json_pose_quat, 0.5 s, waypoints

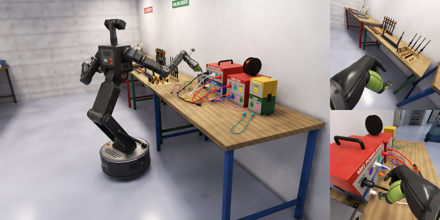R 570 -547 1008, 52 -25 -82, -44 -90 0, 24, tips 15 20 124, 15 74 126, 6 43 74, -10 40 66, -21 39 59. L 163 441 971, 55 -60 -58, -74 -67 0, 19, tips 15 -23 124, 15 -71 125, 6 -43 74, -10 -41 65, -21 -39 60. Base. Camera -1282 -1877 1457, 67 66 -34, 69 -72 -5
{"right": {"position": [0.570, -0.547, 1.008], "rotation": [0.067, 0.928, -0.218, 0.293], "gripper": 0.024, "thumb": [0.015, 0.020, 0.124], "index": [0.015, 0.074, 0.126], "middle": [0.006, 0.043, 0.074], "ring": [-0.010, 0.040, 0.066], "little": [-0.021, 0.039, 0.059]}, "left": {"position": [0.163, 0.441, 0.971], "rotation": [0.185, 0.813, -0.361, 0.418], "gripper": 0.019, "thumb": [0.015, -0.023, 0.124], "index": [0.015, -0.071, 0.125], "middle": [0.006, -0.043, 0.074], "ring": [-0.010, -0.041, 0.065], "little": [-0.021, -0.039, 0.060]}, "base": [0.000, 0.000, 0.000]}

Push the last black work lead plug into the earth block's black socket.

{"right": {"position": [0.522, -0.505, 1.024], "rotation": [-0.014, 0.936, 0.021, 0.350], "gripper": 0.014, "thumb": [0.016, 0.030, 0.123], "index": [0.016, 0.063, 0.124], "middle": [0.006, 0.044, 0.074], "ring": [-0.010, 0.041, 0.066]}, "left": {"position": [0.162, 0.441, 0.972], "rotation": [0.184, 0.813, -0.361, 0.419], "gripper": 0.018, "thumb": [0.014, -0.023, 0.124], "middle": [0.006, -0.043, 0.073]}}
